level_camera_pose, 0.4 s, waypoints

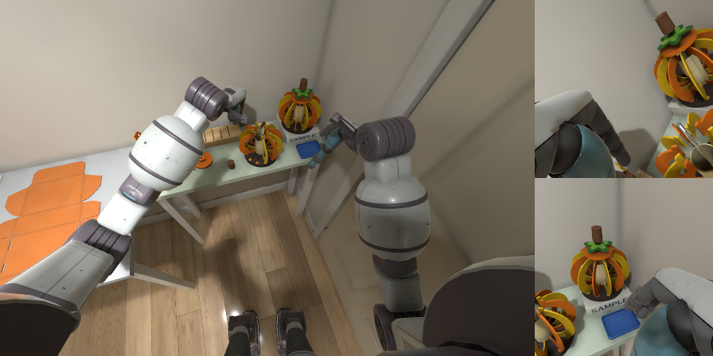R 164 546 433, -47 88 9, 41 12 91, 119, tips 21 -14 152, 30 130 154, 6 130 155. L -112 578 600, -8 98 20, -31 17 -94, 1, tips 22 -43 153, 24 -73 155, 9 -54 93. Base. Camera 757, 0 86 51, 100 0 0
R541636358453588509541512591119t500500500i500500500m500500500 L472645400492598520469517406001t500500500i500500500m500500500 B500500500

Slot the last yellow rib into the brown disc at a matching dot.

L467646410504598521431518430001i500502500 B501501501
